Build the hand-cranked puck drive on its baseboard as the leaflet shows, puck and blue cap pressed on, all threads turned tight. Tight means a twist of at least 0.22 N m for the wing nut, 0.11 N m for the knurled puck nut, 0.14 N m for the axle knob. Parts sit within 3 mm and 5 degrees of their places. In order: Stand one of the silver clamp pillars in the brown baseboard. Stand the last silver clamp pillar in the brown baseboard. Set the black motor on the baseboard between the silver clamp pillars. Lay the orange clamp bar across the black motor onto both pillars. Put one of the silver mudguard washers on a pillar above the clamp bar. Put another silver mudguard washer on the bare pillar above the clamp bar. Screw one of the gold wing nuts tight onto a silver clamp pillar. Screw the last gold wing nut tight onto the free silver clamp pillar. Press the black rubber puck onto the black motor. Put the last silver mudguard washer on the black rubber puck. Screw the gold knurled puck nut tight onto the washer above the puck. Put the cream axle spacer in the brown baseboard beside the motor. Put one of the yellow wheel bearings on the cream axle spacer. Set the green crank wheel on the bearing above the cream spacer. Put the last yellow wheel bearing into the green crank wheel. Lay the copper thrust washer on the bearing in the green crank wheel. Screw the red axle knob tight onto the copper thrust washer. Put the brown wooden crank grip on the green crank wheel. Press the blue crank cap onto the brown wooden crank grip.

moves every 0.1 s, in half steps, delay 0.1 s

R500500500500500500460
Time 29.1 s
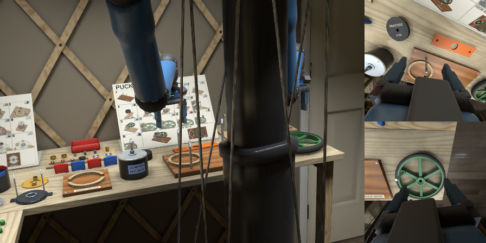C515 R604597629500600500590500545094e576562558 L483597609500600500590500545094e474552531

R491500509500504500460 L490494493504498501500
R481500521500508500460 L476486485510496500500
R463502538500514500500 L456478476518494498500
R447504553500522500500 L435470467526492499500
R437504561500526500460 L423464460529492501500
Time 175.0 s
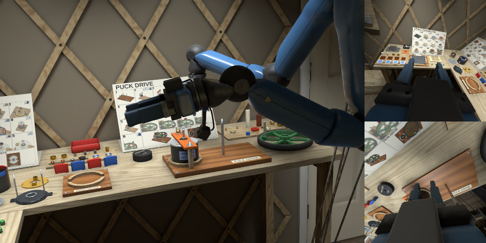C515 R515592624500600500599500485027e580553581 L470544441403520490490500599056e600564454

R582510568500522500500
R582510568501522498500
R582510568501522498500
R579510568500522500500
R580512567500522500500
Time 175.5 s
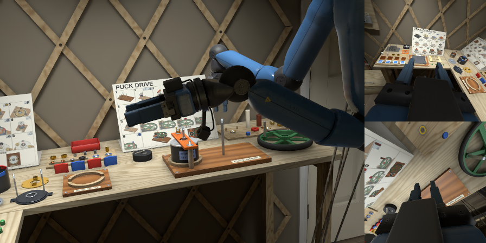C515 R537595643500600500594500465027e590556586 L470544441403520490490500599056e600564454

R580512567501524498500
R582512568501524498500
R582512568501522498500
R580514567500522500500
R579514568502522501500
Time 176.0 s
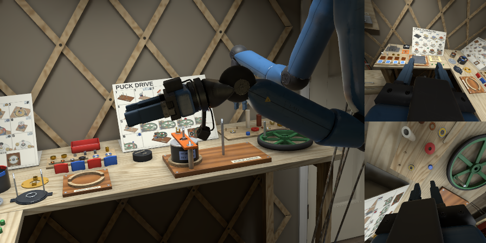C515 R560599661500600499584499445027e598555594 L470544441403520490490500599056e600564454

R580516567501522498500
R580520567501522498500
R579524566500522500500
R577530564500522500500
R575536563503520500500
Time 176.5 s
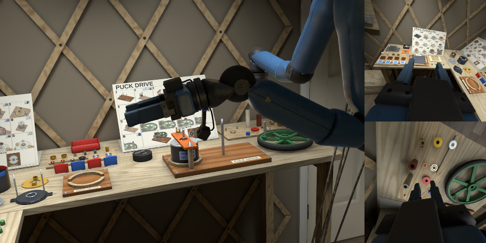C515 R582605680500600499570499429027e604549605 L470544441403520490490500599056e600564454

R568548556503518500500
R557556548501516498500
R535552530501510498500
R515542513
R504524505
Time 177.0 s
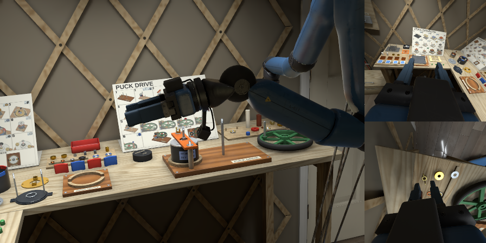C515 R597618692500600499559499420027e608542615 L470544441403520490490500599056e600564454

hold
hold
hold
hold
R500504500
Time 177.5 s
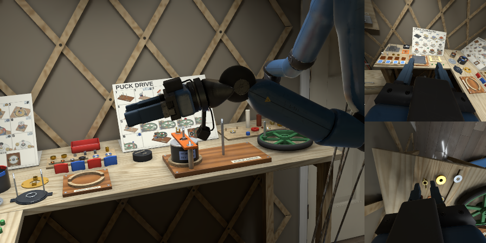C515 R597620692500600500560500420027e608541616 L469544440403520490489500599056e600564454

R498506499
R498506499
R498506499500500503500
R498508499
R501510498
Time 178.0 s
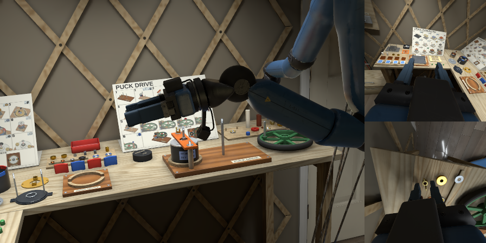C515 R596622692499600500560501420027e608541616 L469544441403520490489500599056e600564454

R500508500
R500508500
R500510500
R500510500
R500510500
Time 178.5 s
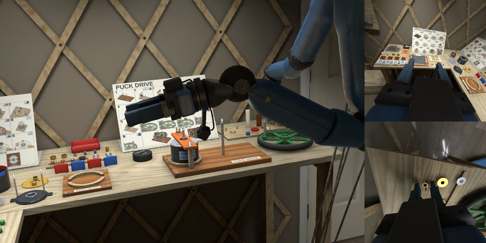C515 R596624692499600500560501420027e608540617 L470544441403520490489500599056e600564454

R500508500
R500508500
R500508500
hold
hold
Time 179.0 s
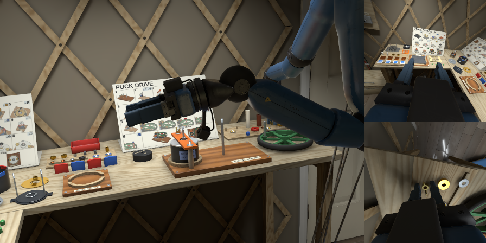C515 R596627692499600500560501420027e608539619 L470544441403520490489500599056e600564454

hold
hold
R501500498500500500473
hold
hold
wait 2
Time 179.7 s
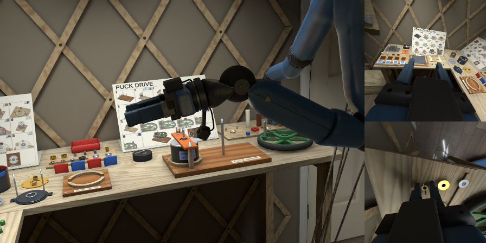C515 R596627692499600500560501420016e608539618 L470544441403520490489500599056e600564454

hold
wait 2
R499478502
R496454499
R483434486500494500500
R466424469498484499500
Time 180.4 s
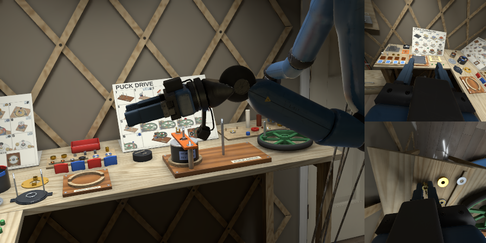C515 R596622692499600500560501420016e608541616 L470544441403520490489500599056e600564454

R448432453498476499500
R431446441498472499500
R421462434498468499500
R418472432499464502500
R419478431499464502500
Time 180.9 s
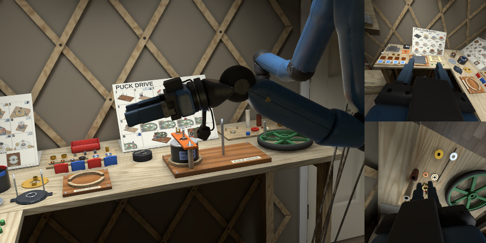C515 R579605678500600500578500438016e602552600 L469544440403520490489500599056e600564454

R420482429500464500500
R420486426498464499500
R423490426497464500500
R424492424499464502500
R426494421499464502500
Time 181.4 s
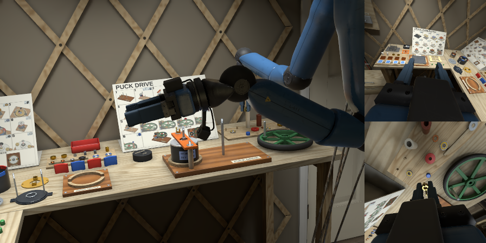C515 R557601658500600500595500468016e596556589 L470544440403520490489500599056e600564454

R427494419500464500500
R430496419500464500500
R433496418499464502500
R437494416497464500500
R439494413498464499500
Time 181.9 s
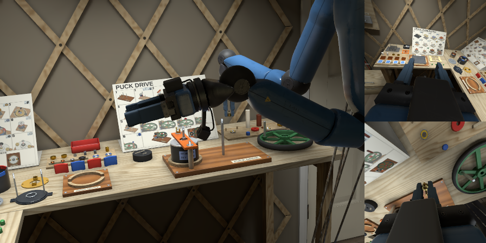C515 R537600635500600500600500502016e592559579 L470544440403520490489500599056e600564454

R440494411500464500500
R442496410499464502500
R444494409499464502500
R447494406499464502500
R449494405500464500500
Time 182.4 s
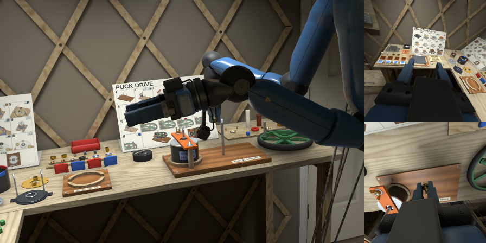C515 R521598610500600500593500536016e588559571 L469544441403520490489500599056e600564454

R452496405498464499500
R452494405497466500500
R453494403499464502500
R455494404500464500500
R458494407500466500500
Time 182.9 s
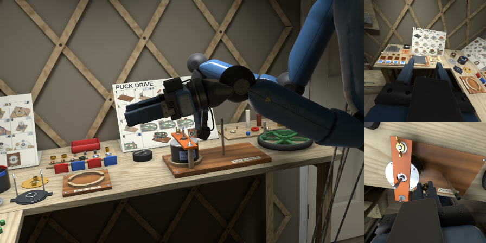C515 R508597584500600500575500566016e582558563 L469544441403520490489500599056e600564454

R462494415499470502500
R472496436499478502500
R483498461498486499500
R492500480498492499500
R495498489499496502500
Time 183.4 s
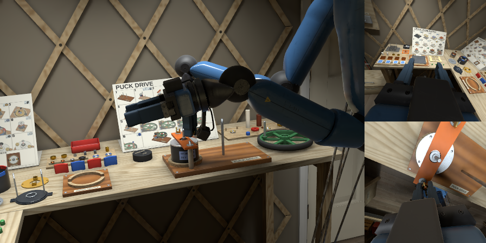C515 R500596566501600500560500580016e577556559 L469544440403520490489500599056e600564454

hold
hold
hold
R500502500
R500506500
R500508500
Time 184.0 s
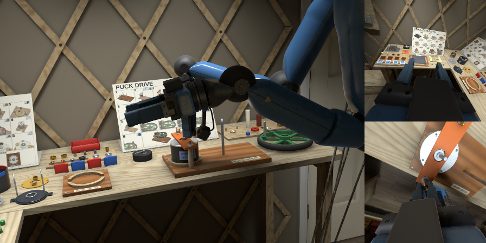C515 R500596565500600499558501581016e577556558 L470544440403520490489500599056e600564454

R500508500500498500500
R500508500
R500508500
R500510500
R500510500
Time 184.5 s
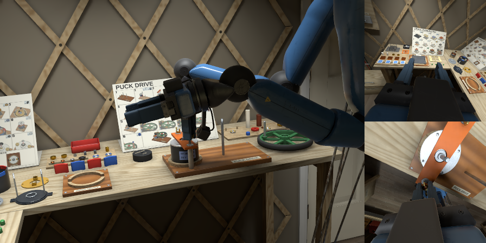C515 R500598565500600499558500582016e577556558 L470544441403520490489500599056e600564454

R500510500
R502510501
R502510501
R500508500
R500506500
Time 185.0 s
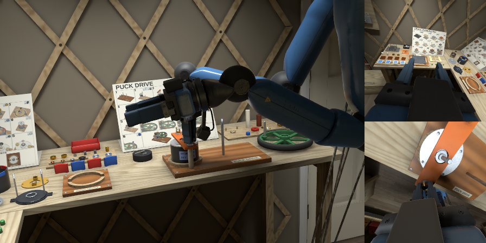C515 R499602565500600499558501582016e578557558 L470544440403520490489500599056e600564454

hold
hold
R500502500501544498500
R500502500501588498500
R500502500500602500500
